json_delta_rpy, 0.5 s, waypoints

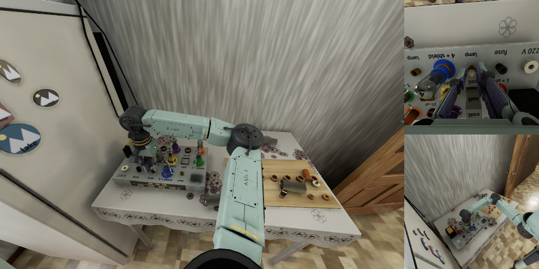R 517 366 91, 0 0 -100, -19 98 0, 21. Base. Head 20 38. Camera 237 30 565, 74 27 -62, 34 -94 0

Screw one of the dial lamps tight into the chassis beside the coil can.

{"arm": {"position": {"x": 0.1, "y": -0.2, "z": -0.1}, "rotation": {"roll": 0.1, "pitch": 0.0, "yaw": 19.2}, "grip": 0.07}, "base": {"forward": 0.0, "left": 0.1, "turn_left": 0.0}}
